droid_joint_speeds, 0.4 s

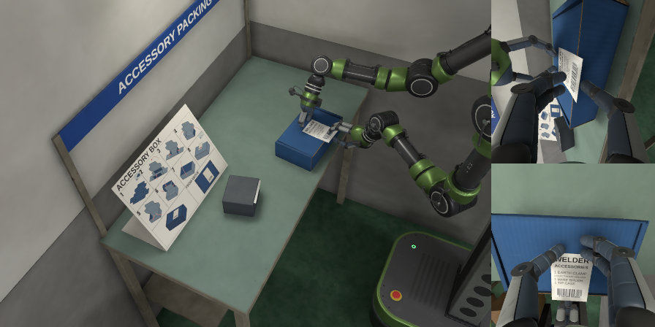R joints -9 35 59 39 -82 93, 689 -52 917, 14 0 -99, 3 -100 0, 22, tips 0 -20 145, 12 19 147, -12 18 146. L joints -37 1 96 -13 -75 31, 559 -34 912, 90 -11 -42, -42 5 -91, 21, tips 0 20 145, 12 -18 146, -12 -19 147. Torso joints 701. Base. Camera 191 1211 2259, 34 -55 -76, -88 -47 -5

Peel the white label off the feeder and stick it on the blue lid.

[0.00, 0.00, 0.00, 0.00, 0.00, 0.00, 0.73, 0.000, 0.000, 0.000, 0.000, 0.000, 0.000, 0.000, 0.006, 0.000, 0.01, 0.02, -0.02, 0.00, 0.00, 0.00, 0.83, 0.000, 0.000, 0.000, 0.000, 0.000, 0.000, 0.000, 0.000, 0.000, 0.000, 0.000, 0.000, 0.000]
